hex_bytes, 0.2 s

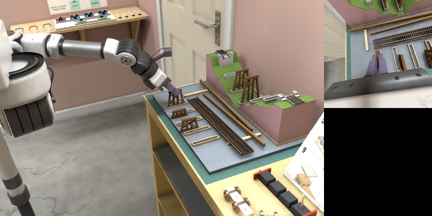R 8 517 963, 60 76 24, 36 0 -93, 7. Camera 589, -4 52 86, 100 7 0

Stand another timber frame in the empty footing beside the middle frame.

800800800800800800F78
